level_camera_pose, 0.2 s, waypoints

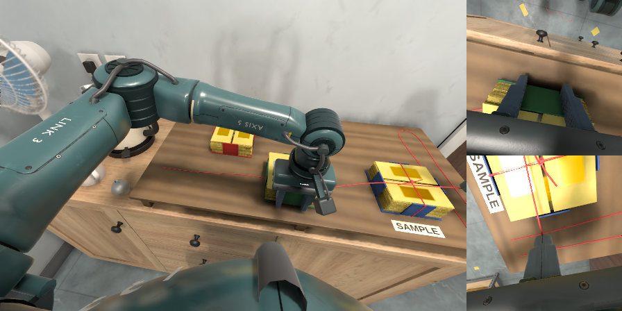R 516 346 252, 0 100 1, 17 -1 99, 0. L 136 400 243, 0 100 1, -99 -1 17, 46. Base. Head 10 45. Camera 1285, 0 71 71, 100 0 0
R629587313500600501517499599000 L534600311500600501401499517046 B500500500 E500500

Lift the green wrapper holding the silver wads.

R628580313500600501516500599000 L534601311500600501401500517044 E499500
